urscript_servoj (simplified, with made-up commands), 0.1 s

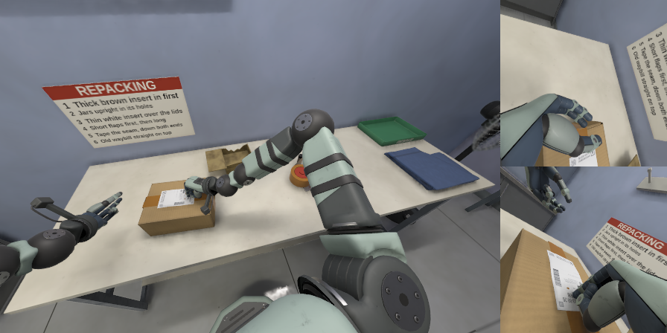R joints 114 25 34 109 -12 28 -51, 552 -17 114, 25 37 -89, 80 44 41, 0, tips 17 37 67, 14 40 105, 5 37 62, -8 34 56. L joints 113 58 60 119 30 27 69, 579 177 206, 67 -72 -15, -39 -52 76, 23, tips 13 -22 105, 20 -57 105, 5 -57 106, -8 -34 55. Torso joints 713. Base. Head -30 46. Camera 123 -39 647, 60 -34 -72, -49 -87 0
right: servoj([1.9834, 0.4315, 0.6008, 1.8943, -0.2025, 0.4843, -0.8951])
right: rq_move(255)
right: set_thumb([0.017, 0.037, 0.067])
right: set_index([0.014, 0.040, 0.105])
right: set_middle([0.005, 0.037, 0.062])
right: set_ring([-0.008, 0.034, 0.056])
left: servoj([1.9793, 1.0201, 1.0493, 2.0701, 0.5320, 0.4662, 1.2075])
left: rq_move(184)
left: set_thumb([0.013, -0.022, 0.105])
left: set_index([0.020, -0.057, 0.105])
left: set_middle([0.005, -0.057, 0.106])
left: set_ring([-0.008, -0.034, 0.055])
set_torso([0.713])
set_base([0.000, 0.000, 0.0000])
set_head([-0.5165, 0.8020])

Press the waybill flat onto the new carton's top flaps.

right: servoj([1.9763, 0.4281, 0.5990, 1.8891, -0.1993, 0.4809, -0.8937])
right: set_index([0.014, 0.039, 0.104])
right: set_middle([0.005, 0.036, 0.063])
right: set_ring([-0.008, 0.034, 0.055])
left: servoj([2.0771, 1.0675, 1.0696, 2.0483, 0.6205, 0.3565, 1.2173])
left: set_index([0.020, -0.056, 0.105])
left: set_middle([0.005, -0.057, 0.105])
